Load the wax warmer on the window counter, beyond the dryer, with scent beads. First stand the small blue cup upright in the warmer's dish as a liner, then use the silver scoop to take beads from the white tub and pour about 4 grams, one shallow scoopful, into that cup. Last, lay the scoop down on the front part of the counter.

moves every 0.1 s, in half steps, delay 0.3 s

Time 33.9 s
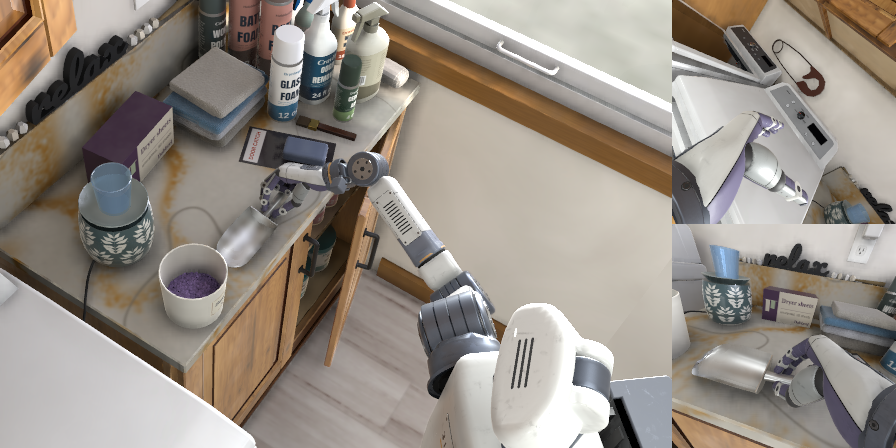C552 R508839520453583469419473552010t515534624i524558626m507560625r490540559l479540554e600827462 L486757338450519584585495552096t515512623i521394624m504394625r487393622l472396602e539818267

R483418493518490491500r499501499l500501498
R478392491523488488500
R474382488523488488500
R471376485527486486500r500501499
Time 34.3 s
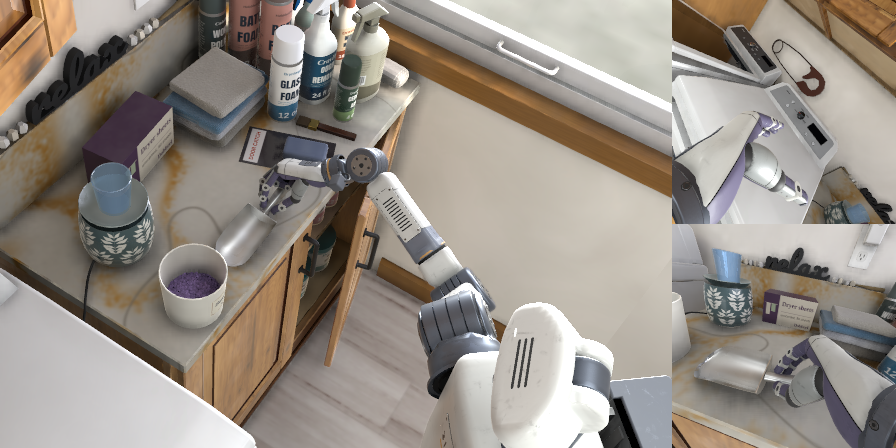C552 R506833520455585473417472549010t515534624i524558626m507560625r490541558l479541552e600823466 L486757338450519584585495552096t515512623i521394624m504394625r487393622l472396602e539818267

R469380477527484486500
R461382467531484485500e473422561
R455390457533484484500
R451402445534482482500
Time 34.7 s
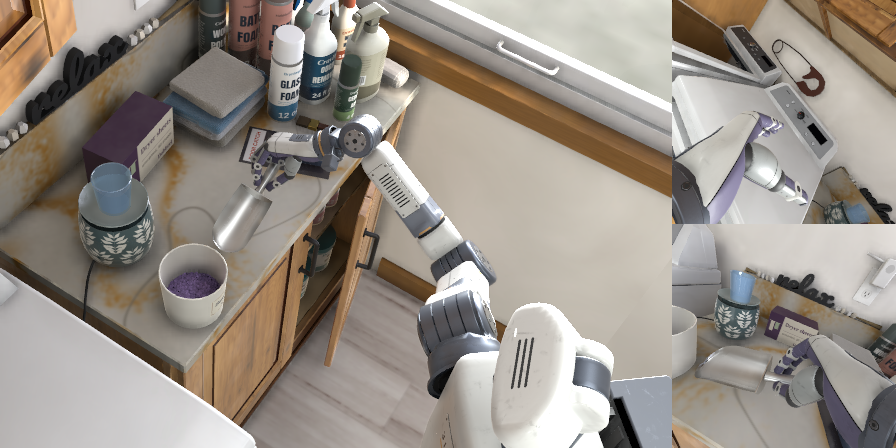C552 R502811518465592484411472537010t515534624i524558626m507560625r490542556l478542551e597812477 L486757338450519584585495552096t515512623i521394624m504394625r487393622l472396602e539818267

R450412437532482482500
R446424430532482482500
R444436425534482484500
R443446416534482482500
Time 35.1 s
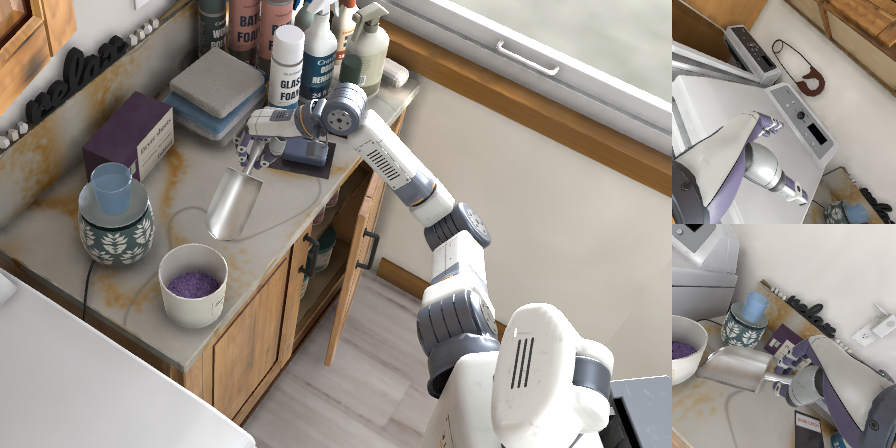C552 R495794512474597499406475524010t515534624i524558626m507560625r490542556l478542551e592801484 L486757338450519584585495552096t515512623i521394624m504394625r487393622l472396602e539818267

R441454413534482482500
R443464412530482483500
R450474418529484486500
R463480437522488490500
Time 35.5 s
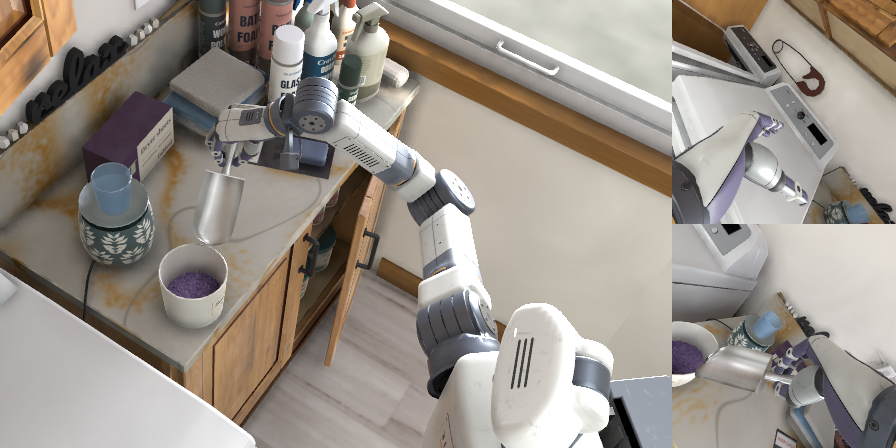C552 R484780497486597520401485506010t515534624i524558626m507560625r490542556l478542551e579783492 L486757338450519584585495552096t515512623i521394624m504394625r487393622l472396602e539818267

R476486457514492493500
R489494481
hold
R500500500
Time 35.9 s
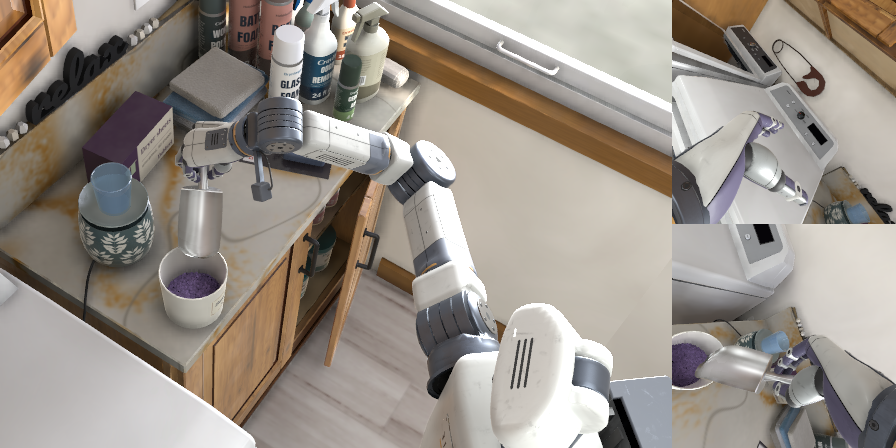C552 R475775483492593536400494495010t515534624i524558626m507560625r490542556l478542551e569772493 L485758338450519584585495552096t515512623i521394624m504394625r487393622l472396602e539818267

Rt503520493m499490495r500501499
hold
R499510492505500502500
R498528477513500506500
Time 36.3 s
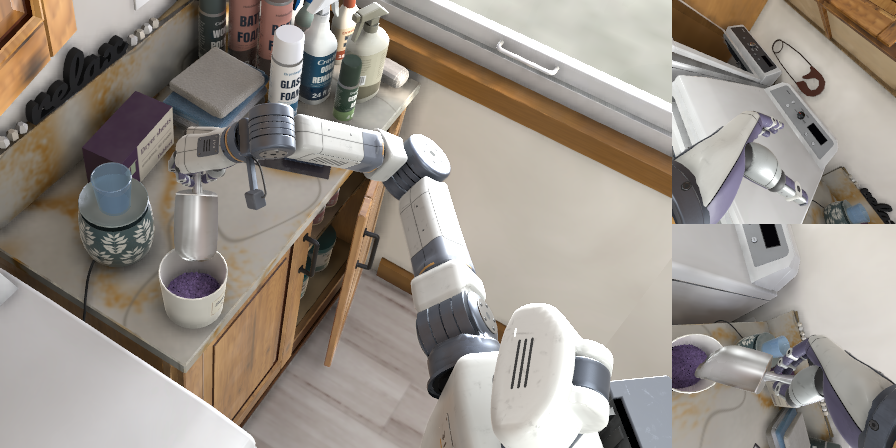C552 R474775482493593537400495493010t515534624i524558626m507560625r490542556l478542551e568771493 L486757338450519584585495552096t515512623i521394624m504394625r487393622l472396602e539818267

R498550471515498507500
R500566477512498504500e526514501
R500574489e525518500
R501580496503500501500e525526498
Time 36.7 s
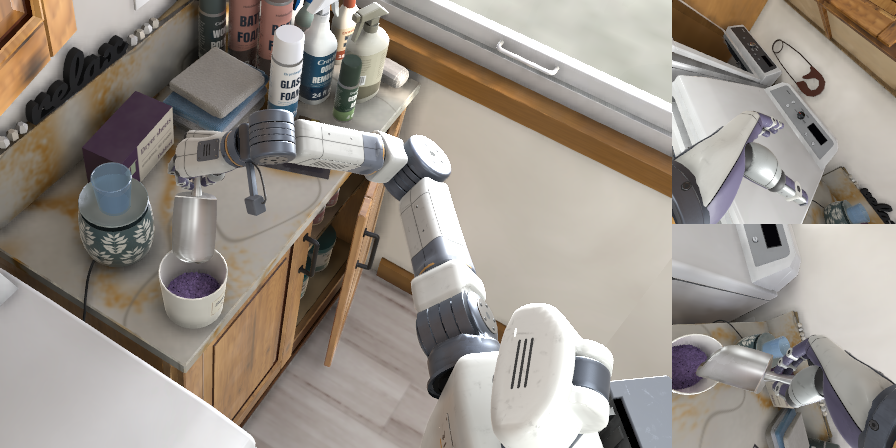C552 R474778479491591541401493493010t515534624i524558626m506560625r490543556l478542551e569773493 L486757338450519584585495552096t515512623i521394624m504394625r487393622l472396602e539818267

R501576496
R500572494
R499562492
R501550491497500499500
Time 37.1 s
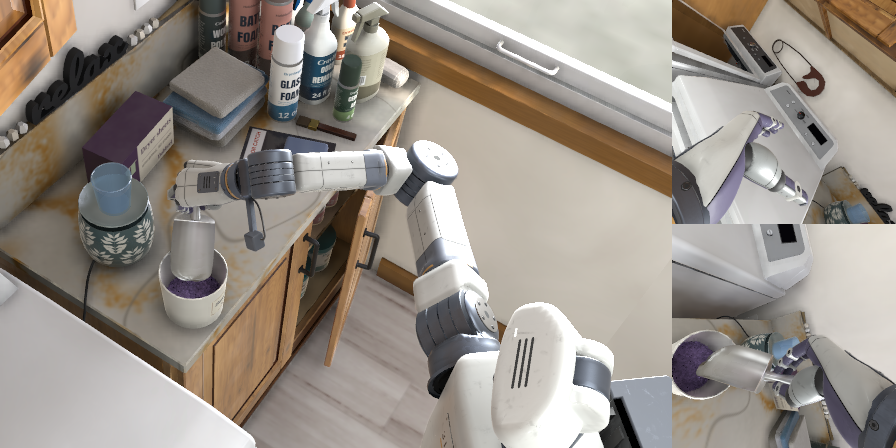C552 R474791477489589545401492492010t516534624i524558626m506560625r490543556l478542551e574777493 L486757338450519584585495552096t515512623i521394624m504394625r487393622l472396602e539818267

R501532491494500500500
R499520492491500499500
R500514494487500500500
R499510498485500501500
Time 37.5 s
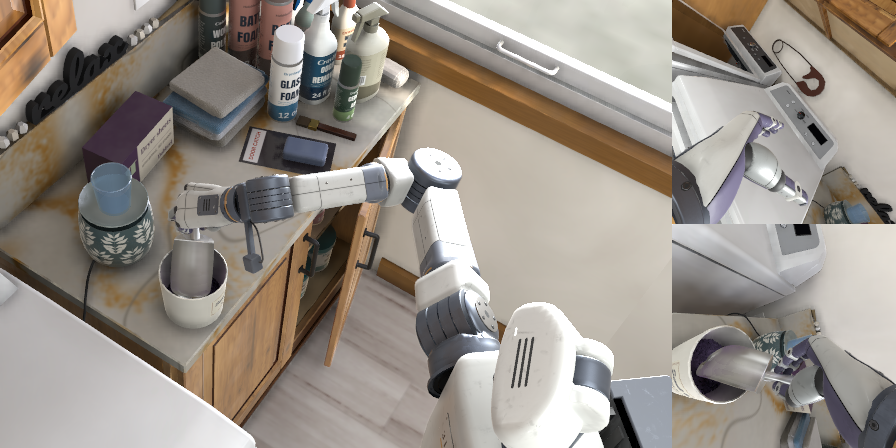C552 R474802476489589545401492492010t515534624i524558626m506560625r490543556l478542551e576779493 L486757338450519584585495552096t515512623i521394624m504394625r487393622l472396602e539818267

R501506502484500502500
R499502504483500500500
R500490506485500499500
R500476506487500500500
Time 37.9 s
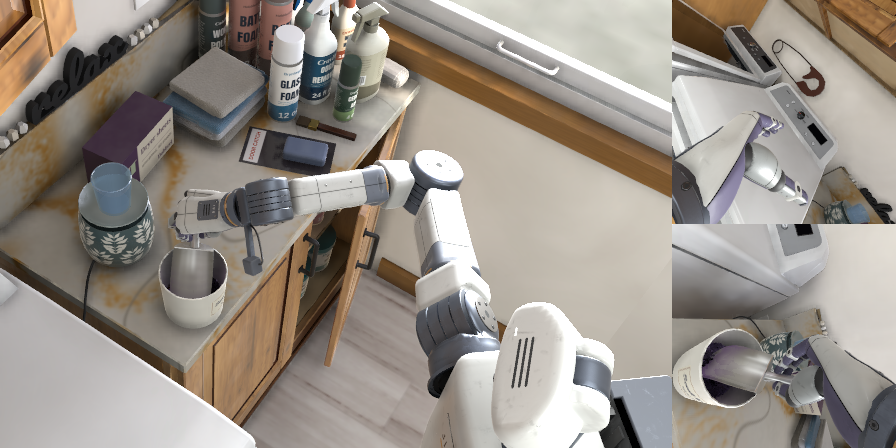C552 R474805475489592537401491493010t515534624i524558626m506560625r490543555l478542551e577780492 L486757338450519584585495552096t515512623i521394624m504394625r487393622l472396602e539818267

R501458508489500500500
R500440511489500500500
R500428517487500500500
R501422521485500501500e489484504
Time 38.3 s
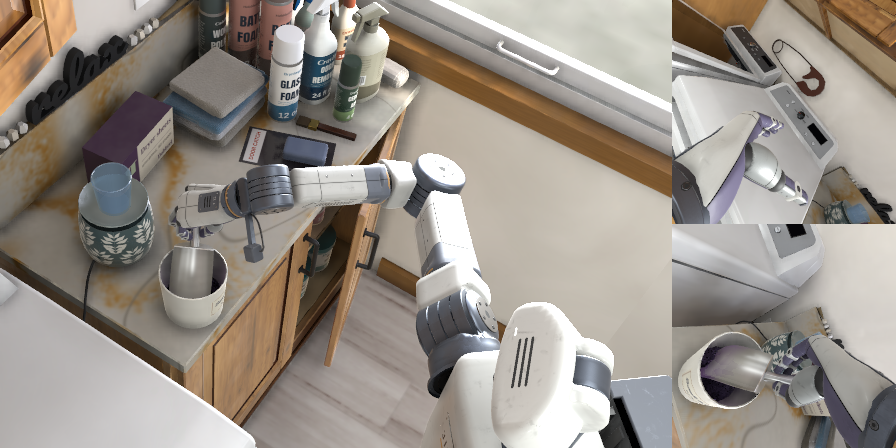C552 R474803475489595529401490494010t515534624i524558626m506560625r490543555l478542551e578781492 L485758338450519584585495552096t515512623i521394624m504394625r487393622l472396602e539818267

R500424525485500501500
R500426525487500500500
R500438523489500500500
R500456517
